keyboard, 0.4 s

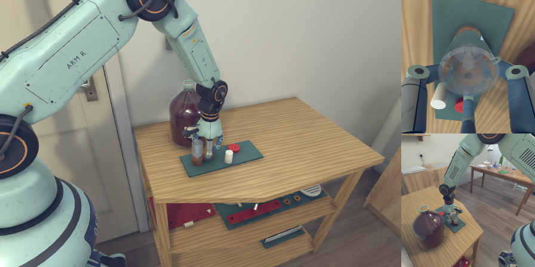R 39 587 683, -1 100 0, -4 0 100, 35, tips 0 -24 146, 22 13 146, -22 14 146. Base. Camera 628, 1 59 80, 100 -2 0

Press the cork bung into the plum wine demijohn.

> d2 r14 w1 x15 middle 0 0 -1
